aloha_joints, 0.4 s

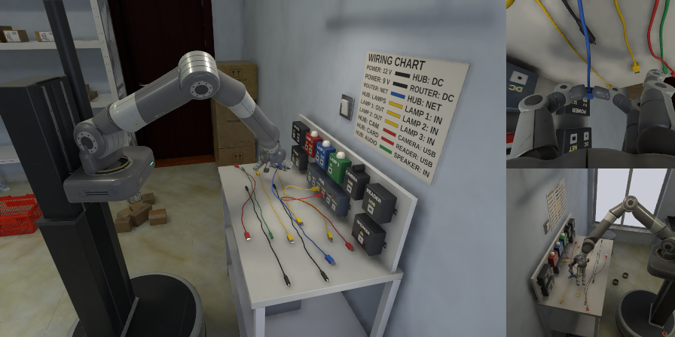R joints 15 57 43 98 -24 16 -131, 671 310 82, 25 53 -81, -88 47 4, 8, tips 0 -18 159, 30 104 173, 0 13 161, -30 102 174. Torso joints 780. Camera 507 -860 671, 4 89 -45, 100 -4 -1
[0.265, 0.988, 0.759, 1.717, -0.417, 0.277, -2.283, 0.05, 0.000, -0.018, 0.159, 0.030, 0.104, 0.173, 0.000, 0.013, 0.161, -0.030, 0.102, 0.174, 0.780]

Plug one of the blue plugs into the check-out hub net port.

[0.120, 0.842, 0.534, 1.822, -0.245, 0.028, -1.977, 0.00, 0.000, -0.002, 0.149, 0.030, 0.108, 0.170, 0.000, -0.011, 0.145, -0.030, 0.107, 0.170, 0.780]
